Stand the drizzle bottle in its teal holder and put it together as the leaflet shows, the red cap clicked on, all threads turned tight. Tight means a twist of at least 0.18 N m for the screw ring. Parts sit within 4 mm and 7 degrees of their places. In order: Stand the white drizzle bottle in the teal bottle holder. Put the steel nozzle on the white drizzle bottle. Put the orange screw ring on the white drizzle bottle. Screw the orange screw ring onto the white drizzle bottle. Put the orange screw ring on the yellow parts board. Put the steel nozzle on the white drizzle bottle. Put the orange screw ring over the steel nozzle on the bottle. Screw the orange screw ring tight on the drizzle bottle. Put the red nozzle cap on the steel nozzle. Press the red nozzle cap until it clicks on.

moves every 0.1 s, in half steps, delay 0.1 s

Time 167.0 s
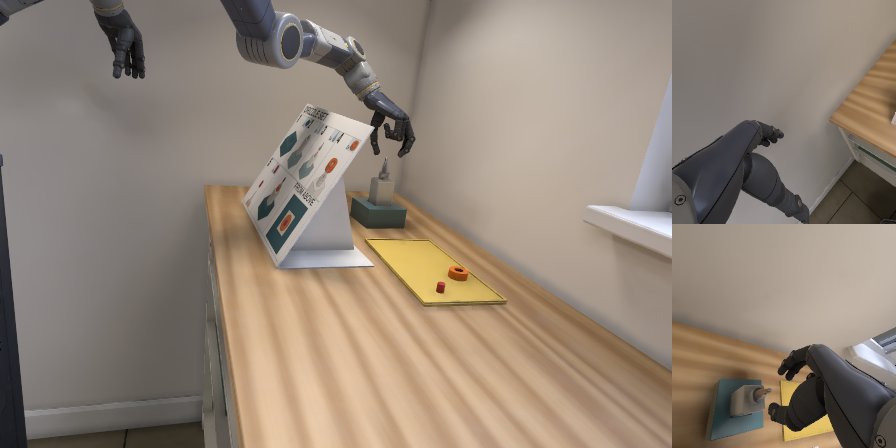C517 R538538532506600494598494484046t515517624i524577625m506578625r490540566l478539560e470487471 L385512530500600500498500400096t515512623i521394624m504394625r487393622l472396602e315497501

R531494419501476502500
R533498412501468502500
R534498410501464502500
R534498408501464502500
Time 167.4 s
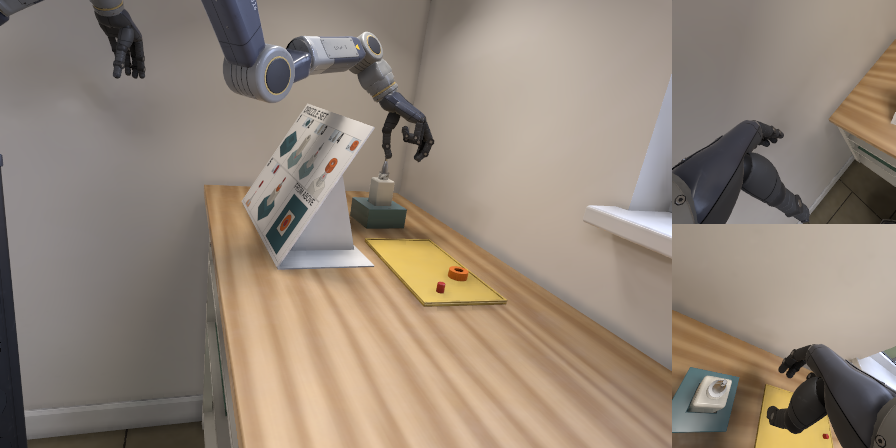C517 R545537515504600496600496504051t515514624i524580625m506580625r490540566l478539560e468501456 L385512530500600500498500400096t515512623i521394624m504394625r487393622l472396602e315497501

R536498408501464502500
R536498410501462502500
R536498410501462502500
R536498410501464504500
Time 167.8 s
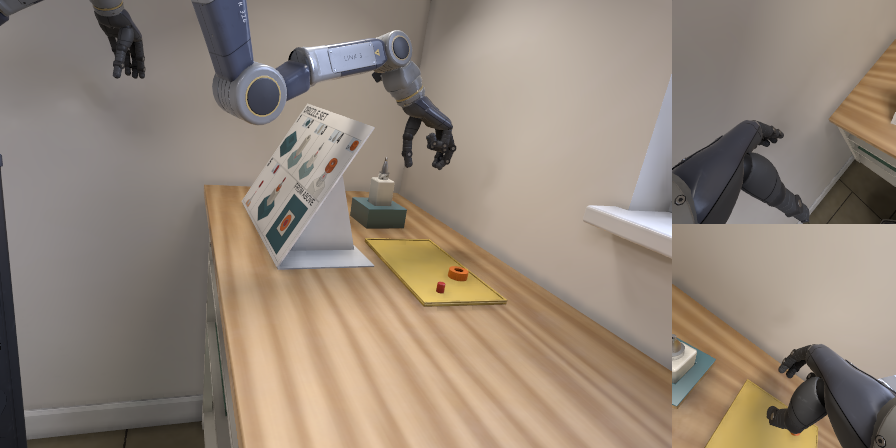C517 R553537495503600498595498532051t515514624i524580625m506580625r490540566l478539560e467509443 L385512530500600500498500400096t515512623i521394624m504394625r487393622l472396602e315497501

R534500408501464504500
R534500408501464502500
R537502406501468502500
R537506404501480502500
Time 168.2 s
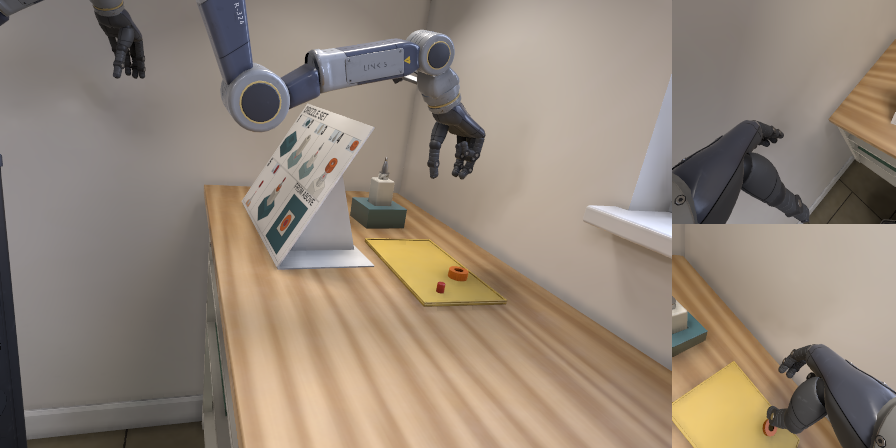C517 R561537474501600500583500556051t515514624i524580625m506580625r490540566l478539560e470510435 L385512530500600500498500400096t515512623i521394624m504394625r487393622l472396602e315497501

R534520408500492500500
R527550427
R518576449
R507590473
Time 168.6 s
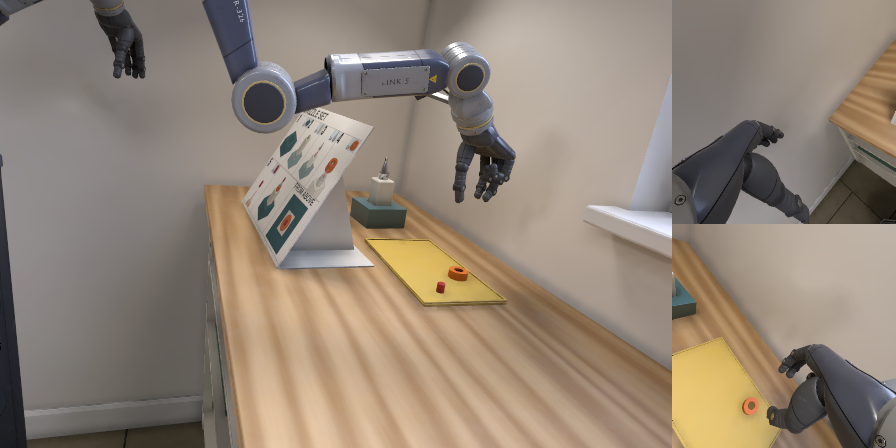C517 R568546457500600500579500561051t515514624i524580625m506581625r490540566l478539560e474510430 L385512530500600500498500400096t515512623i521394624m504394625r487393622l472396602e315497501

R500590492
R499580498
R498566499
R498548499
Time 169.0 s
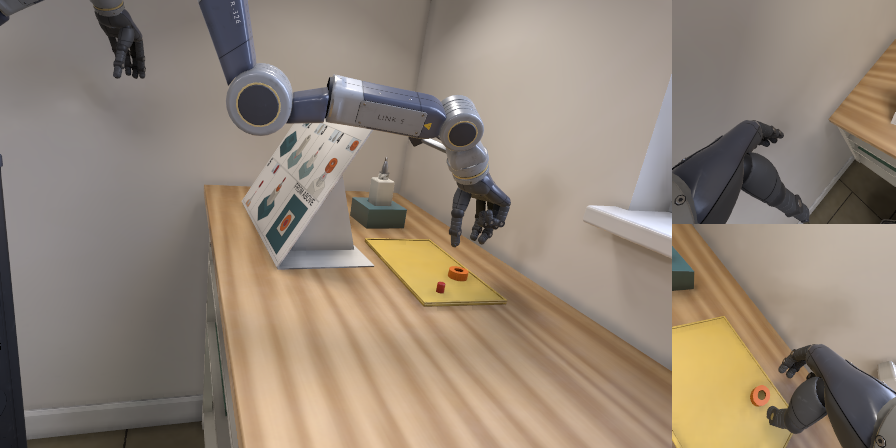C517 R569565455500600500579500561051t515514624i524580625m506581625r490540566l478539560e473510428 L385512530500600500498500400096t515512623i521394624m504394625r487393622l472396602e315497501

R498534499
R498522499
R498514499
R499508498
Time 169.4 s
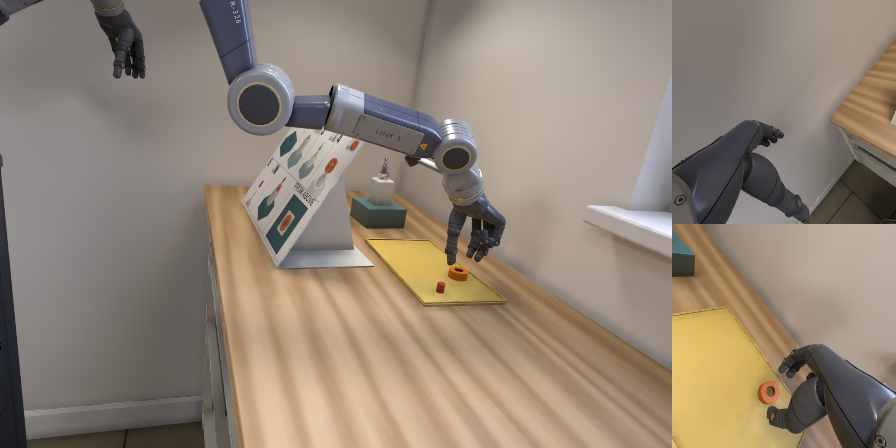C517 R569572455500600500579500561051t515514624i524580625m506581625r490540566l478539560e474510428 L385512530500600500498500400096t515512623i521394624m504394625r487393622l472396602e315497501

R499504498
hold
hold
R498498499
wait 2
R498498501
hold
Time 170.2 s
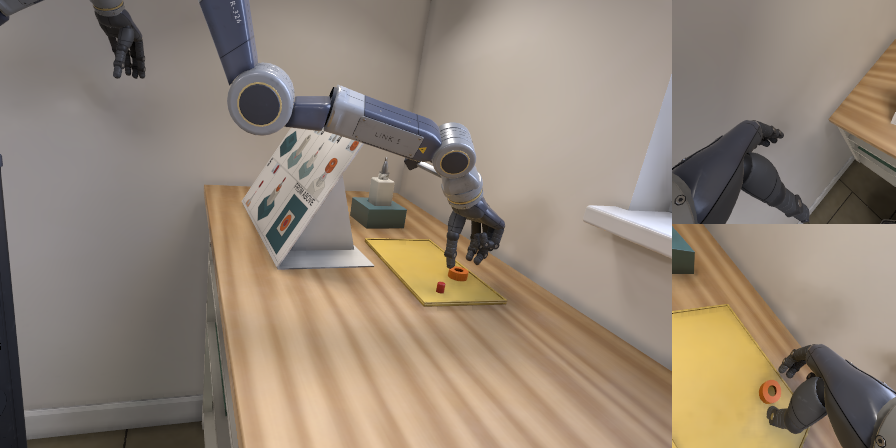C517 R569573455500600500579500561051t515514624i524580625m506581625r490540566l478539560e474510428 L385512530500600500498500400096t515512623i521394624m504394625r487393622l472396602e315497501

hold
R498502499t500501500i500499500
R496514501t500503500m500499500
R496526501t500508500i499497500m500497500r500500498l501500498
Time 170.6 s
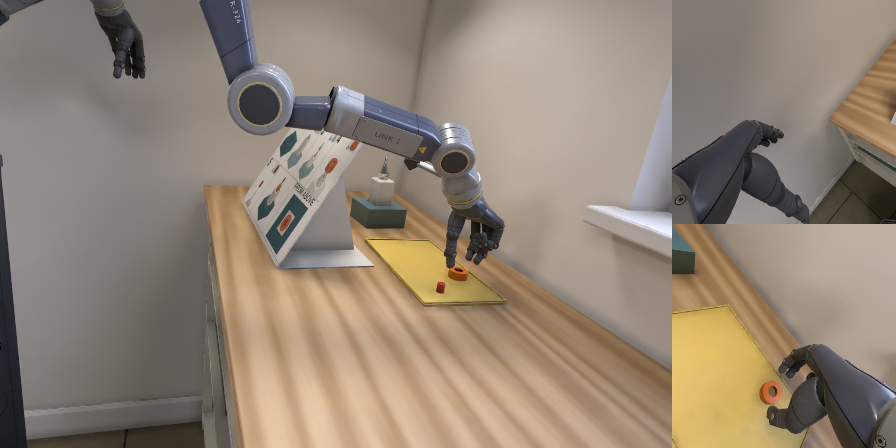C517 R569574455500600500579500561051t515514624i524580625m506581625r490540566l478539560e474510428 L385512530500600500498500400096t515512623i521394624m504394625r487393622l472396602e315497501

R496528501t500502500i500499500m500499500r500499500l501500500
R498522499t500505500i500497500m500497500r500500499l500500499
R498512499t499497500i500499500m500499500r500500501l500500501
hold
